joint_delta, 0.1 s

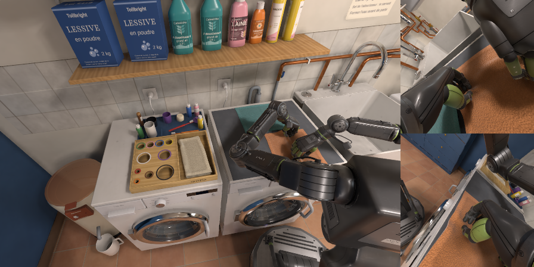R joints 78 8 -89 92 98 -58 -36, 347 137 20, 0 1 -100, -40 92 1, 9, tips 16 39 121, 21 62 124, 4 65 125, -13 62 122, -27 64 109. L joints 45 43 -37 96 79 -78 -33, 494 188 20, 0 0 -100, -38 92 0, 6, tips 16 -41 120, 20 -60 124, 4 -64 124, -13 -62 122, -28 -64 110. Torso joints 382. Base. Camera -304 457 788, 67 19 -72, 23 -97 -5

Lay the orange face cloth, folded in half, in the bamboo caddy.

R500500500499500500500497t500500500i500498500m500498500r500498500l500498500 L500500500499500500499499t500501501i500501500m500501500r500502500l500503500 B500500500
